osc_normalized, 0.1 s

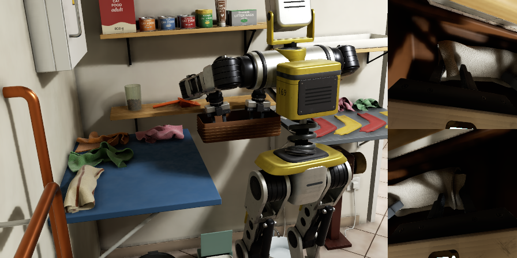R 519 -112 -2, 2 11 -99, -16 -98 -11, 38. L 547 59 -2, -2 -11 -99, -15 -98 11, 37. Base. Camera -1109 699 588, 91 -28 -31, -31 -95 -5

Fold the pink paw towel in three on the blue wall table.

[-0.003, -0.011, 0.006, -0.012, 0.003, 0.000, -0.01, 0.001, 0.010, 0.005, 0.013, -0.003, 0.001, 0.09, 0.000, 0.000, 0.000]
